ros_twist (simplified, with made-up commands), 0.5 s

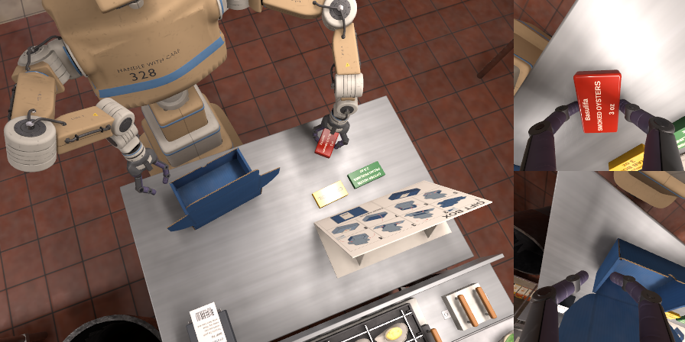R 350 -175 954, 43 4 -90, -35 93 -12, 32, tips 0 -25 146, 0 24 146. L 444 406 836, 10 -14 -99, 78 63 0, 54, tips 0 35 146, 0 -35 146. Base. Camera 777 -82 2081, -27 16 -95, 48 88 1

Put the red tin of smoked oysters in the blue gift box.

right_twist: {linear: {x: 0.001, y: 0.001, z: 0.000}, angular: {x: 0.00, y: 0.00, z: 0.00}}
right_gripper: {position: 0.031}
right_thumb: {thumb_x: 0.000, thumb_y: 0.000, thumb_z: 0.000}
right_index: {index_x: 0.000, index_y: 0.000, index_z: 0.000}
left_twist: {linear: {x: 0.001, y: -0.001, z: 0.049}, angular: {x: 0.00, y: 0.00, z: 0.00}}
left_gripper: {position: 0.038}
left_thumb: {thumb_x: 0.000, thumb_y: -0.007, thumb_z: -0.001}
left_index: {index_x: 0.000, index_y: 0.005, index_z: -0.001}
cmd_vel: {linear: {x: 0.000, y: 0.000}, angular: {z: 0.000}}
